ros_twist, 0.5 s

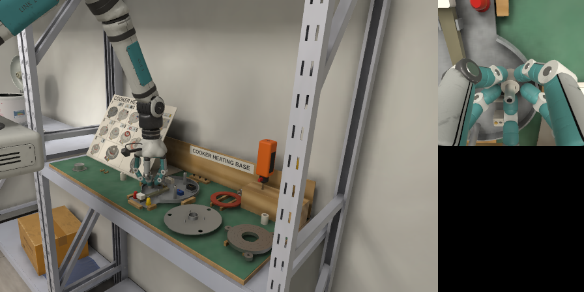R 540 27 50, -1 -2 -100, 82 57 -2, 23, tips 0 -20 146, 19 -7 146, 12 15 146, -12 16 147, -19 -6 147. Base. Camera -56 -703 451, 77 58 -28, 62 -78 6

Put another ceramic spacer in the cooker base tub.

twist: {linear: {x: -0.002, y: 0.000, z: 0.056}, angular: {x: 0.00, y: 0.00, z: 0.00}}
gripper: {position: 0.024}
thumb: {thumb_x: 0.000, thumb_y: 0.000, thumb_z: 0.000}
index: {index_x: 0.000, index_y: 0.000, index_z: 0.000}
middle: {middle_x: 0.000, middle_y: 0.000, middle_z: 0.000}
ring: {ring_x: 0.000, ring_y: 0.000, ring_z: 0.000}
little: {little_x: 0.000, little_y: 0.000, little_z: 0.000}
cmd_vel: {linear: {x: 0.000, y: 0.000}, angular: {z: 0.000}}
